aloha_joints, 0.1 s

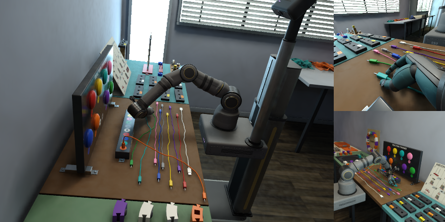R joints 8 61 31 77 -66 103 -145, 494 -78 11, 29 -71 -64, -93 -37 0, 8, tips 13 25 104, 13 55 105, 5 36 62. Torso joints 449. Base. Camera 474 1201 734, -7 -88 -48, -99 2 12
[0.139, 1.063, 0.534, 1.338, -1.151, 1.799, -2.538, 0.10, 0.013, 0.025, 0.104, 0.013, 0.055, 0.105, 0.005, 0.036, 0.062, 0.449, 0.000, 0.000, 0.000]

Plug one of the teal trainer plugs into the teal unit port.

[0.139, 1.063, 0.533, 1.337, -1.151, 1.797, -2.539, 0.05, 0.012, 0.028, 0.104, 0.013, 0.050, 0.105, 0.005, 0.036, 0.062, 0.449, 0.000, 0.000, 0.000]
